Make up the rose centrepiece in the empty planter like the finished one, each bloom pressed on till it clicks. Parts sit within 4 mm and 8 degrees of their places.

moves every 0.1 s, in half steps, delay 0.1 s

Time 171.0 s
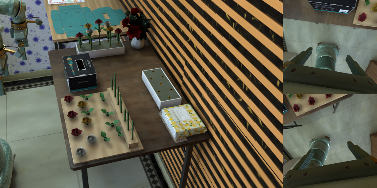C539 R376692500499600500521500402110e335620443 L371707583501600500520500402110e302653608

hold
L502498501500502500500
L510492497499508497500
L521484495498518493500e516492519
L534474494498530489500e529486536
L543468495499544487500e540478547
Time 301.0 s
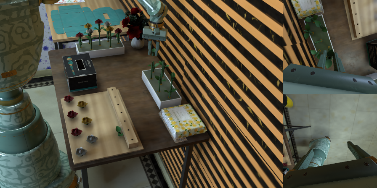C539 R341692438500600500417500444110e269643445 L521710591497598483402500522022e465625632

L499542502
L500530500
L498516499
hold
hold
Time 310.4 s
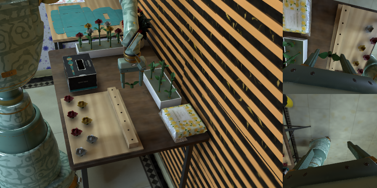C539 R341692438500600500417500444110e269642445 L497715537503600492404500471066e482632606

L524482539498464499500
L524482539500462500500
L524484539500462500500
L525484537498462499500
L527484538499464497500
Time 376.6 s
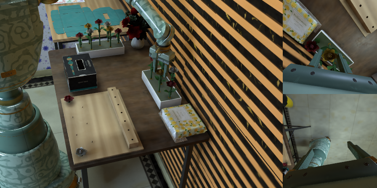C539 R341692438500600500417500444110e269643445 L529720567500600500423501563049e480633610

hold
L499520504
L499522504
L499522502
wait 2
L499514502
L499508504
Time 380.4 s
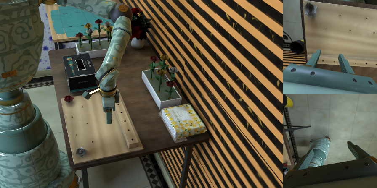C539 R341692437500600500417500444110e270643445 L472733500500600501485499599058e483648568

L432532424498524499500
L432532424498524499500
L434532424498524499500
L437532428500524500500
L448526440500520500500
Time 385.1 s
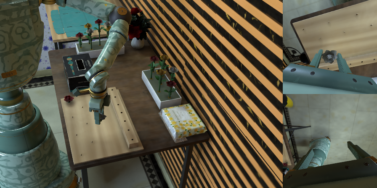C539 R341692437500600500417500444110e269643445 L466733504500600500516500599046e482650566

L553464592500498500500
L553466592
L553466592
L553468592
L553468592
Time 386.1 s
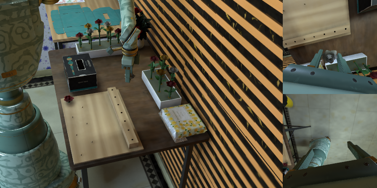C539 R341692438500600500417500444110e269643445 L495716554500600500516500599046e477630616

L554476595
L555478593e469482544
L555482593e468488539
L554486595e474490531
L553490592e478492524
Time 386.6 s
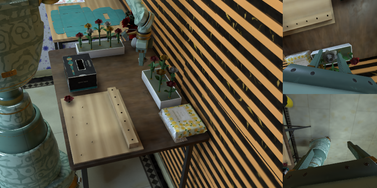C539 R341692438500600500417500444110e269643445 L509711580500600500515500599046e468624629

L544494576
L532500557
L517500530
L505500510
hold
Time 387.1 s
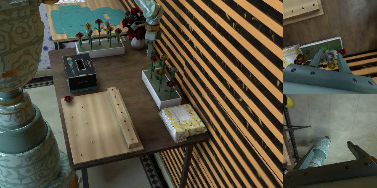C539 R341692438500600500417500444110e269643445 L518710595500600500515500599046e465623633

L500498500
L501502498
L509516493
L517530489
L514534492
L505530498
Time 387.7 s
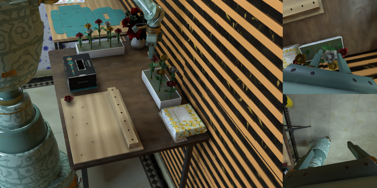C539 R341692438500600500417500444110e269643445 L519712594500600500515500599046e467624631

L499524502
L499516502
L500508500
hold
hold
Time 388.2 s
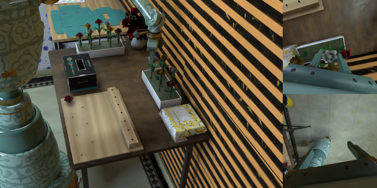C539 R341692438500600500417500444110e269643445 L520719594500600500515500599046e469626628

hold
L500500500
L500504500
L498510499
L497516501
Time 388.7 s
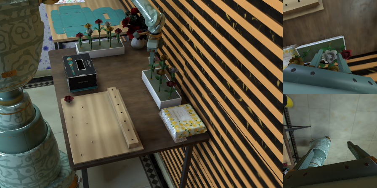C539 R341692438500600500417500444110e269643445 L520720593500600500515500599046e469626628

L499518502
L499522502
hold
hold
L499514502
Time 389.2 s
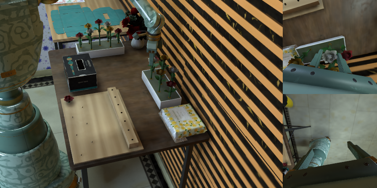C539 R341692437500600500417500444110e269643445 L520721593501600500515500599046e470626627

L499508502
L499506502
L499506502500500500512
hold
hold
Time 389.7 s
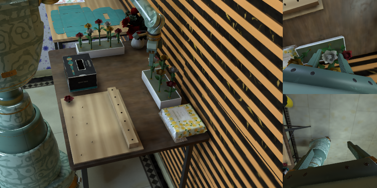C539 R341692438500600500417500444110e270643445 L520721594500600500515500599058e470626627

hold
hold
L500498500
hold
hold
hold
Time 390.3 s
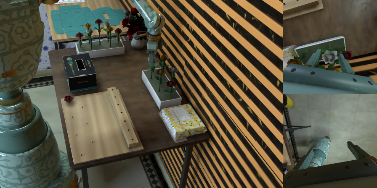C539 R341692438500600500417500444110e269643445 L520722594500600500515500599058e470626627

hold
L500488500
L500474500
L500462500
L494456500500498500500
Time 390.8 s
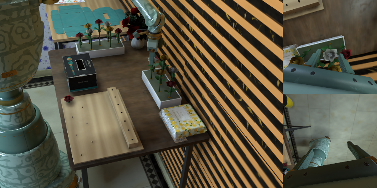C539 R341692438500600500417500444110e269643445 L520718594500600500515500599058e469625628

L472460490499492502500
L444472477499484502500e475492527
L418494469500476500500
L403514464500472500500
L397528462499470502500
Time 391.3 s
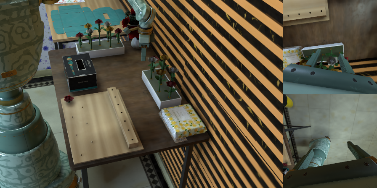C539 R341692438500600500417500444110e269643445 L507712588501600500501500600058e463622634

L398534460499470502500
L399538460499472502500
L399540462499472502500e513512488
L399540462500470500500e521522478
L401540461500470500500e528528470
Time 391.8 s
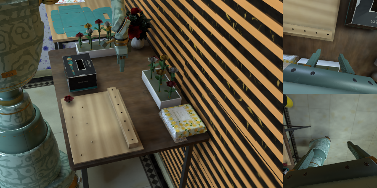C539 R341692438500600500417500444110e270643445 L480722578501600500475500597058e464621634

L401542463501470503500
L401542463499470502500
L401542463500470500500
L401540463500470500500
L403540464500470500500
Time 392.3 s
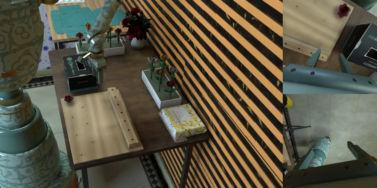C539 R341692438500600500417500444110e270643445 L453733567501600500450500586058e474631621

L403540464502470501500
L401538461502470501500
L403534462500470500500e502588396
L419526470500476500500
L440516478500482500500
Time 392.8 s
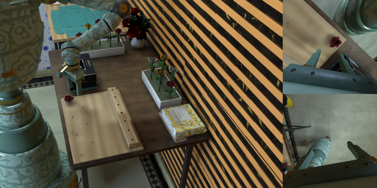C539 R341692437500600500417500444110e269643445 L427743556500600500429500570058e481653595

L466508487
L489502496500496500500
hold
hold
hold
hold
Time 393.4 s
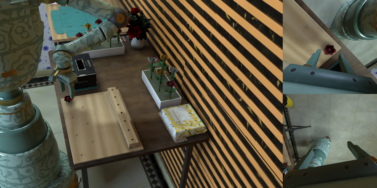C539 R341692438500600500417500444110e270642445 L421745554500600500424500565058e478661587

hold
L502500501
hold
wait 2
L499514502
L497530501
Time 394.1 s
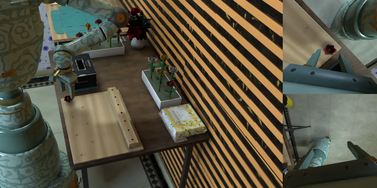C539 R341692438500600500417500444110e269642445 L421745554500600500424500565058e479660587

L497536501
L500534500
L500526500
L500516500499500502500
L500508500
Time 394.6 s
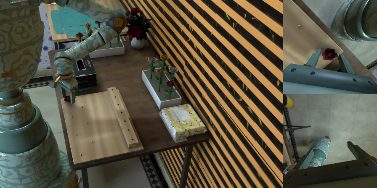C539 R341692438500600500417500444110e269642445 L421754554500600500424500565058e477664586

L499504502
hold
hold
L500500500500500500460
L500500500500500500460
L500498500500500500460
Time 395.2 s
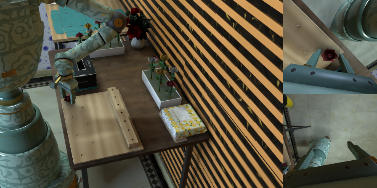C539 R341692438500600500417500444110e269642445 L421755554500600500424500565054e476665586

L500498500500500500490
L500500500500500500490
L500500500500500500490
L500500500500500500490
L500500500500500500490
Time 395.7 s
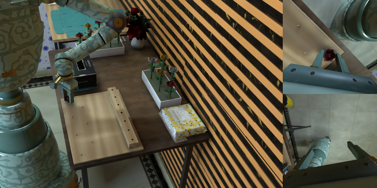C539 R341692438500600500417500444110e269642445 L421755554500600500424500565037e476665586

L500500500498500499490
L500498500498500499490
L500498500500500500490
L500500500500500500490
L500500500500500500490
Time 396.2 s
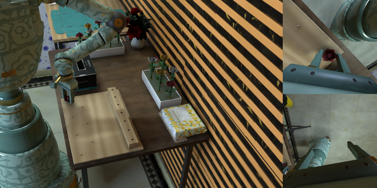C539 R341692438500600500417500444110e269642445 L421754554500600500424500565045e476665586

L500500500500500500490
L500496500500500500490
L500480500500500500490
L506462502
L531448507
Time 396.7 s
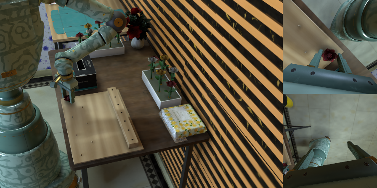C539 R341692438500600500417500444110e269642445 L421753554500600500424500565048e477664586

L563442515
L582442520
L590444521500498500500
L595446520
L595448520
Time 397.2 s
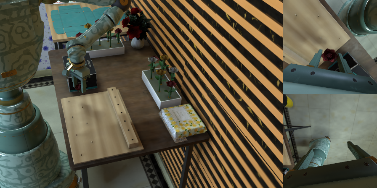C539 R341692438500600500417500444110e269642445 L438738558500600500424500565049e481645603

L597450521
L597452521
L599452522
L598454524e465470553
L598456524498500499500e467480543
